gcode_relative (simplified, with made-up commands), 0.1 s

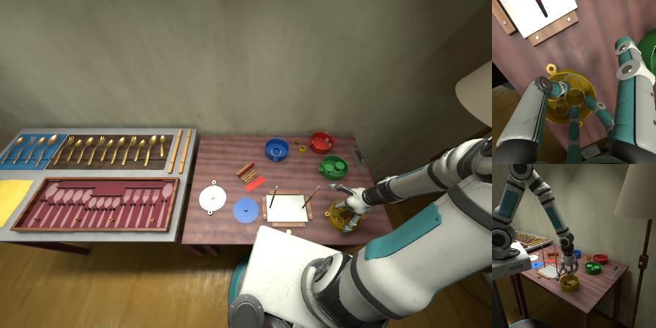R 401 -101 89, 10 16 -98, 48 -87 -9, 31, tips 0 -23 147, 94 -30 143, 15 20 147, -14 19 147, -95 -31 142. Base. Camera 8 209 847, 51 17 -84, 32 -95 0

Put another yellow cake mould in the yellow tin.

G91 G1 X-0.3 Y0.1 Z-1.7 A0.1 B-0.2 C0.0 S16.9
